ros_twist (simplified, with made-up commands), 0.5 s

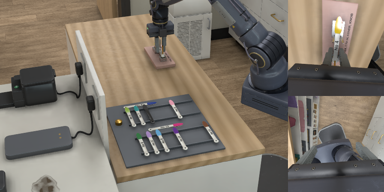R 251 -170 281, 0 0 -100, -31 -95 0, 110. L 566 205 57, 0 0 -100, -54 -84 0, 18. Base. Camera -666 1672 1000, 57 -63 -53, -75 -66 -2

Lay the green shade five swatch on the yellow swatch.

right_twist: {linear: {x: 0.000, y: 0.000, z: 0.000}, angular: {x: 0.00, y: 0.00, z: 0.00}}
right_gripper: {position: 0.110}
left_twist: {linear: {x: -0.013, y: 0.023, z: 0.118}, angular: {x: 0.00, y: 0.00, z: 0.00}}
left_gripper: {position: 0.018}
cmd_vel: {linear: {x: 0.000, y: 0.000}, angular: {z: 0.000}}
